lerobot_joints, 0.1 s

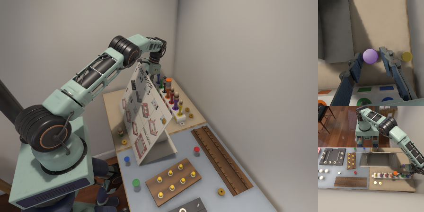R joints -32 71 20 45 -7 83 -144, 455 421 44, -36 -5 -93, -14 99 0, 42. Torso joints 340. Base. Camera 226 -401 714, 26 67 -70, 93 -37 0
{"j1.pos": -32.3, "j2.pos": 71.3, "j3.pos": 19.8, "j4.pos": 45.0, "j5.pos": -7.2, "j6.pos": 82.9, "j7.pos": -144.2, "grip.pos": 31, "t1.pos": 340.0, "forward.pos": 0.0, "left.pos": 0.0, "turn_left.pos": 0.0}

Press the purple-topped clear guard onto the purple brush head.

{"j1.pos": -32.3, "j2.pos": 71.4, "j3.pos": 19.8, "j4.pos": 45.2, "j5.pos": -7.3, "j6.pos": 82.5, "j7.pos": -144.2, "grip.pos": 31, "t1.pos": 340.0, "forward.pos": 0.0, "left.pos": 0.1, "turn_left.pos": 0.0}
